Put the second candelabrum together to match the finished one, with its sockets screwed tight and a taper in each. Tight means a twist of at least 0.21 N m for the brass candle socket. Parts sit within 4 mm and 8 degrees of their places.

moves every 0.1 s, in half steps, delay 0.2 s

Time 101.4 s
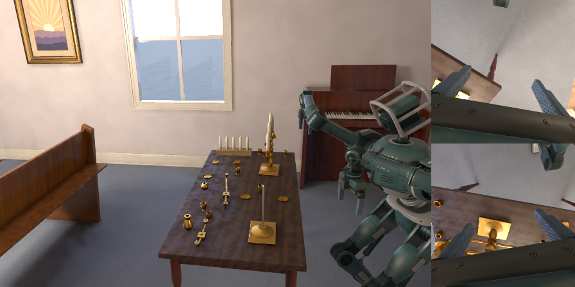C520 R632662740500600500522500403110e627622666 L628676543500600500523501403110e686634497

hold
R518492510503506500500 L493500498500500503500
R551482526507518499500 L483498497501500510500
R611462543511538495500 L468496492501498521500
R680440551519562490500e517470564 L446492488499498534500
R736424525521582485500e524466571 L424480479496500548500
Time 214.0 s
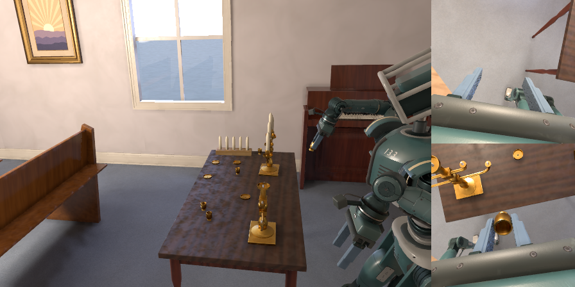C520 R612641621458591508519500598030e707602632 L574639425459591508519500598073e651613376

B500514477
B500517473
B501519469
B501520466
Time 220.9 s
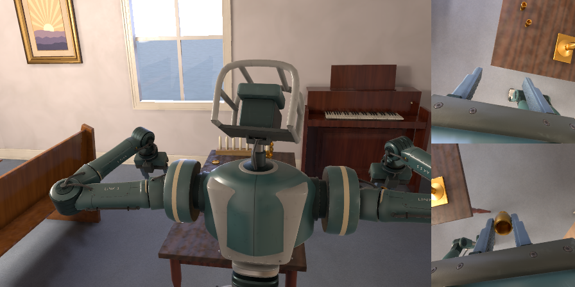C520 R635641506508591542598500482030e645602412 L438639542508591541598500481073e388613464

B499538501
B500539501
B500540500
B500540500
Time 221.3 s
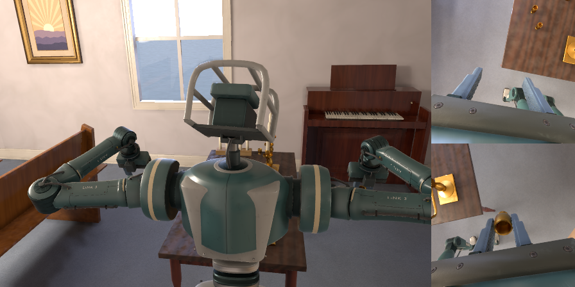C520 R616641509508591542598500482030e629602415 L419639545508591541598500482073e372613467

B500540500
B500540500
B500539500
B500539501
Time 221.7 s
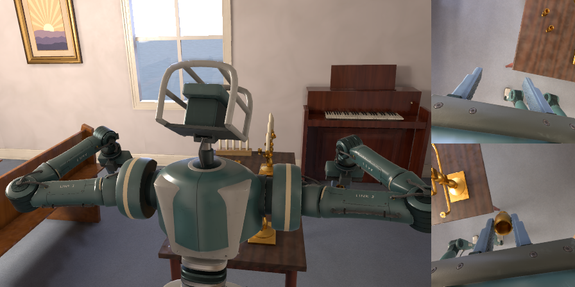C520 R600641512508591542598500482030e611602418 L404639548508591541598500481073e354613470

B500539501
B500538500
B500537500
B500537500
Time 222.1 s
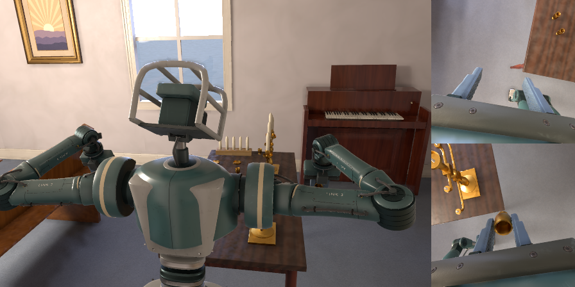C520 R583641516508591542598500482030e594602421 L387639551508591541598500482073e337613473

B500536500
B500535500
B500533501
B500532501
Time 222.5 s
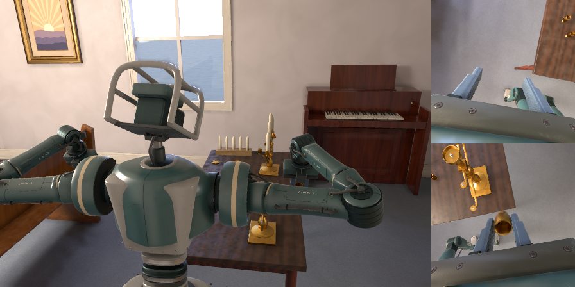C520 R567641519508591542598500482030e579602424 L371639554508591541598500482073e322613476

B500531500
B500530500
B500528500
B500526500
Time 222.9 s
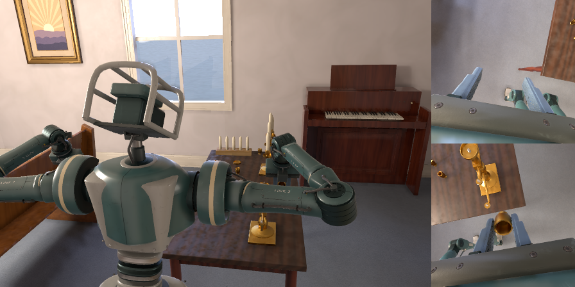C520 R552641522508591542598500482030e565602427 L355639557508591541598500482073e308613478

B500524500
B499522500
B499520500
B500518500
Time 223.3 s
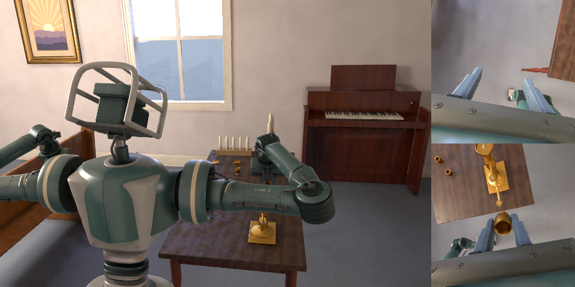C520 R542641523508591542598500482030e554602429 L346639559508591541598500482073e297613480

B500516501
B500514501
B500512500
B500510499
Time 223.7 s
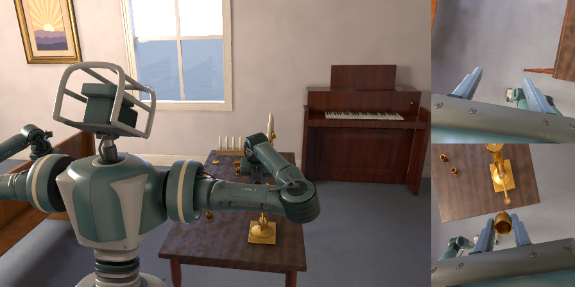C520 R534641525508591542598500482030e547602430 L338639560508591541598500482073e290613481

B500508500
B500505500
B500503500
hold
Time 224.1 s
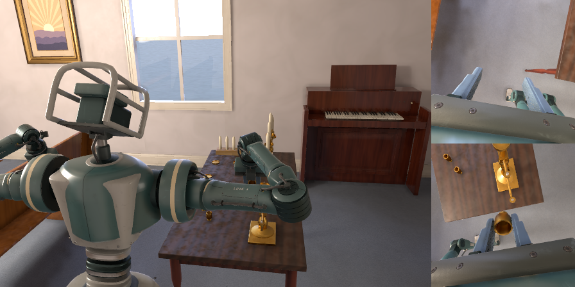C520 R530641525508591542598500482030e544602431 L334639561508591541598500482073e287613481

B500502497
B500504493
B500507489
B500510485
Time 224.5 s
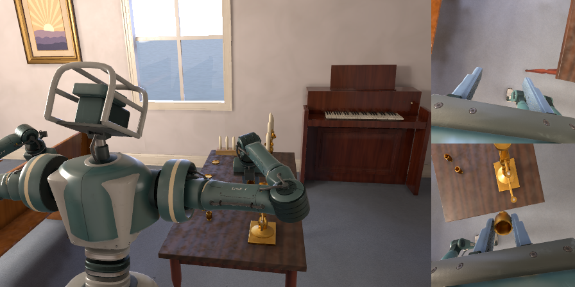C520 R530641524508591542598500481030e542602429 L334639562508591541598500481073e286613483

B501512481
B501514477
B500516473
B500519469
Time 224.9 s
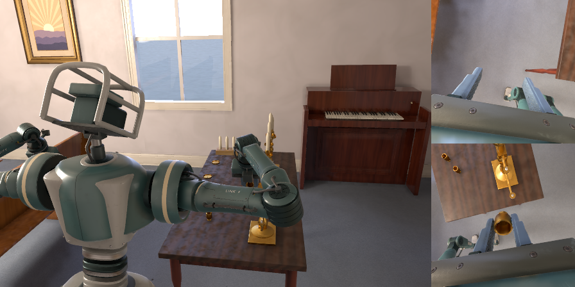C520 R528641520510591541597500477030e535602424 L334639566510591541597500476073e282613492

B501521466
B501523463
B501525459
B501527456
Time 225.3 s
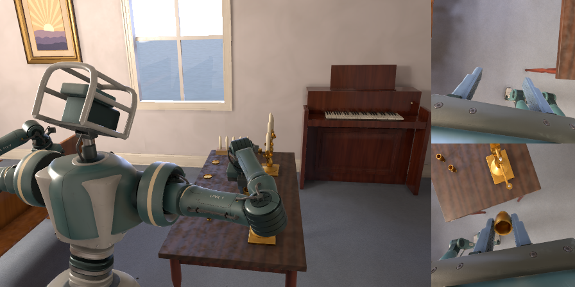C520 R525641511514591540595500467030e521602414 L336639576514591539594500467073e276613508

B501529453
B501531450
B502532448
B502533446
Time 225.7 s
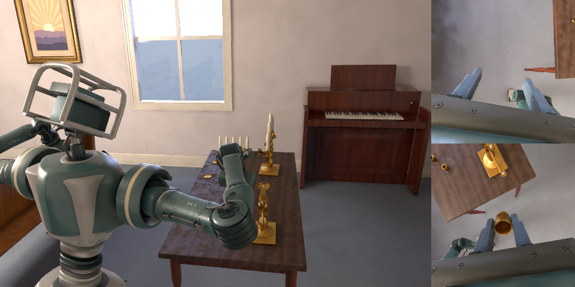C520 R517641497520591537588500453030e500602403 L341639591520591537588500452073e272613530

B502534444
B502536441
B502537440
B502538439
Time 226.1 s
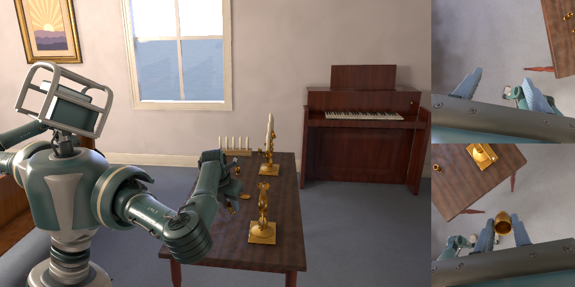C520 R508641485525591534580500440030e474602393 L348639605525591533580500440073e270613559

B502538438
B502539436
B502539436
B502539436
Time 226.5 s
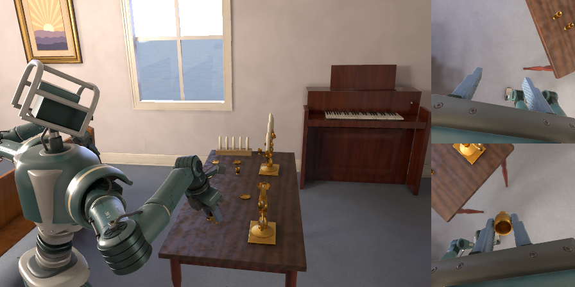C520 R492641471532591528565500424030e442602389 L361639622532591527565500424073e274613590

B503539436
B503539436
B502539436
B502539437
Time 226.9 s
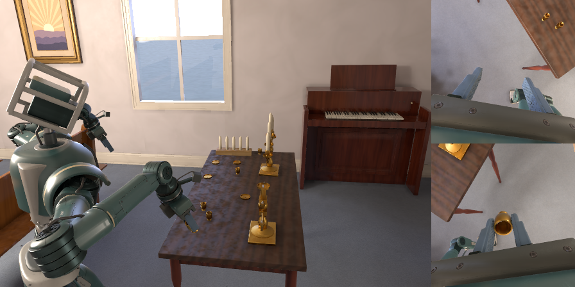C520 R477641462537590522551500414030e410602390 L374639633536591521551500414073e285613621

B502538438
B502538439
B502537440
B502535442
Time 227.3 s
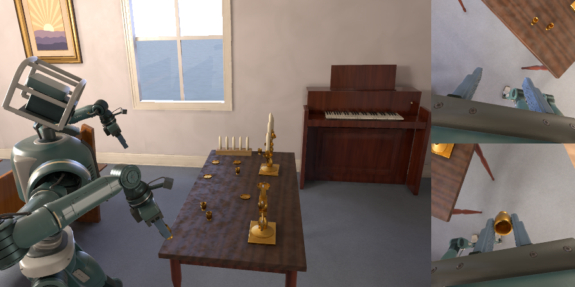C520 R458641455540591514534500406030e379602398 L391639643540591514533500406073e301613648

B502534444
B502533447
B501531450
B501529452
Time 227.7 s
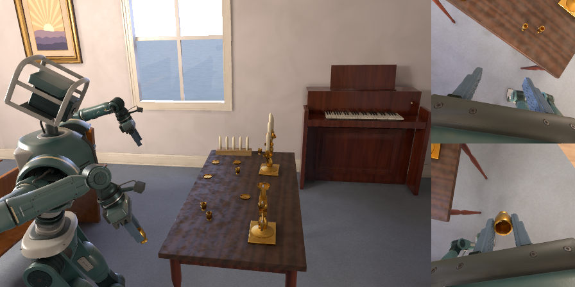C520 R439641452542591506515500401030e353602409 L409639650541591506514500401073e319613669

B501528454
B501526457
B501524460
B501522464
